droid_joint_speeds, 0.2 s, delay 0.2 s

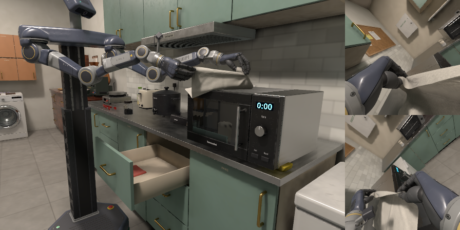R joints -45 73 8 33 -23 -39 112, 671 320 1280, 35 91 -24, 85 -41 -31, 0, tips 13 43 125, 22 50 126, 4 50 127, -13 47 121, -27 49 109. L joints 29 73 3 32 29 -32 -36, 795 530 1270, 62 21 -76, -75 -11 -65, 0, tips 12 -44 124, 22 -50 125, 3 -52 127, -13 -47 122, -28 -49 109. Torso joints 743. Camera 1411 -346 1271, -78 59 -19, 60 80 0

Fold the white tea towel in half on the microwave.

[-0.09, 0.16, -0.24, 0.02, -0.04, -0.18, -0.54, 1.00, 0.000, 0.000, 0.000, 0.000, 0.000, 0.000, 0.000, 0.000, 0.000, 0.000, 0.000, 0.000, 0.000, 0.000, 0.000, 0.15, 0.07, 0.06, 0.06, 0.30, -0.27, -0.34, 1.00, 0.000, 0.000, 0.000, 0.000, 0.000, 0.000, 0.000, 0.000, 0.000, 0.000, 0.000, 0.000, 0.000, 0.000, 0.000, 0.000]
